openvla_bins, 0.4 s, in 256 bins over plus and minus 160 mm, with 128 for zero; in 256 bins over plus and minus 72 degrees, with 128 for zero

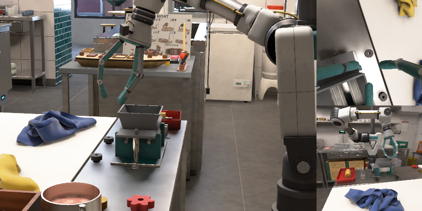R -109 -21 1363, -33 94 9, -59 -27 76, 42, tips 0 -27 200, 24 14 199, -24 13 200. Base. Camera 1309, 2 -97 -23

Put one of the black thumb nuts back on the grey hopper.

96 156 122 134 131 114 61 128 128 128 128 128 128 128 128 128 128 128 128
